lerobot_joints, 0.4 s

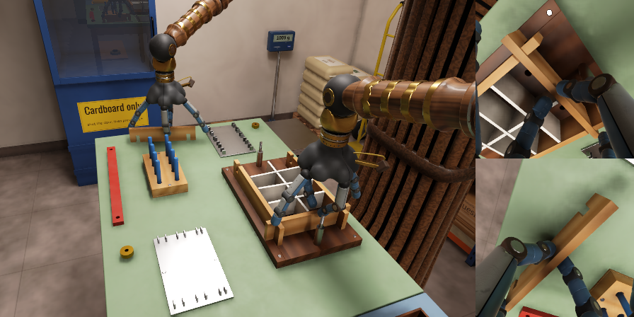R joints 60 68 -112 89 67 -69 -33, 648 -372 894, 0 0 -100, 32 95 0, 5, tips 0 -11 178, 128 0 171, 0 13 178, -129 -1 170. L joints 57 75 -131 131 49 -72 3, 401 195 941, 1 -1 -100, -12 99 -1, 15, tips 0 16 177, 121 0 175, 1 -18 177, -118 0 176. Torso joints 543. Base. Camera 829 722 1475, -32 -78 -53, -94 35 5
{"right_j1.pos": 59.6, "right_j2.pos": 68.2, "right_j3.pos": -111.9, "right_j4.pos": 88.8, "right_j5.pos": 67.1, "right_j6.pos": -69.2, "right_j7.pos": -33.5, "right_grip.pos": 3, "right_thumb_x.pos": 0.0, "right_thumb_y.pos": -11.2, "right_thumb_z.pos": 177.6, "right_index_x.pos": 127.8, "right_index_y.pos": 0.4, "right_index_z.pos": 170.8, "right_middle_x.pos": -0.4, "right_middle_y.pos": 13.4, "right_middle_z.pos": 178.0, "right_ring_x.pos": -129.4, "right_ring_y.pos": -0.8, "right_ring_z.pos": 169.8, "left_j1.pos": 56.9, "left_j2.pos": 74.7, "left_j3.pos": -131.1, "left_j4.pos": 130.9, "left_j5.pos": 49.0, "left_j6.pos": -71.6, "left_j7.pos": 3.3, "left_grip.pos": 8, "left_thumb_x.pos": 0.0, "left_thumb_y.pos": 16.5, "left_thumb_z.pos": 176.9, "left_index_x.pos": 121.4, "left_index_y.pos": -0.3, "left_index_z.pos": 175.2, "left_middle_x.pos": 0.7, "left_middle_y.pos": -17.8, "left_middle_z.pos": 177.4, "left_ring_x.pos": -117.5, "left_ring_y.pos": 0.2, "left_ring_z.pos": 175.7, "t1.pos": 543.5, "forward.pos": 0.0, "left.pos": 0.0, "turn_left.pos": 0.0}

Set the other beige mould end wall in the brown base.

{"right_j1.pos": 59.5, "right_j2.pos": 68.2, "right_j3.pos": -111.9, "right_j4.pos": 88.8, "right_j5.pos": 67.1, "right_j6.pos": -69.2, "right_j7.pos": -33.5, "right_grip.pos": 0, "right_thumb_x.pos": 0.0, "right_thumb_y.pos": 17.7, "right_thumb_z.pos": 155.8, "right_index_x.pos": 117.7, "right_index_y.pos": 0.5, "right_index_z.pos": 176.0, "right_middle_x.pos": -0.3, "right_middle_y.pos": -27.9, "right_middle_z.pos": 142.8, "right_ring_x.pos": -118.2, "right_ring_y.pos": 0.2, "right_ring_z.pos": 176.2, "left_j1.pos": 57.1, "left_j2.pos": 75.8, "left_j3.pos": -129.9, "left_j4.pos": 132.3, "left_j5.pos": 50.4, "left_j6.pos": -72.4, "left_j7.pos": 3.4, "left_grip.pos": 10, "left_thumb_x.pos": 0.0, "left_thumb_y.pos": 19.5, "left_thumb_z.pos": 177.9, "left_index_x.pos": 141.9, "left_index_y.pos": -0.3, "left_index_z.pos": 161.3, "left_middle_x.pos": 0.7, "left_middle_y.pos": -19.8, "left_middle_z.pos": 178.4, "left_ring_x.pos": -136.7, "left_ring_y.pos": 0.2, "left_ring_z.pos": 165.1, "t1.pos": 543.5, "forward.pos": 0.0, "left.pos": 0.0, "turn_left.pos": 0.0}
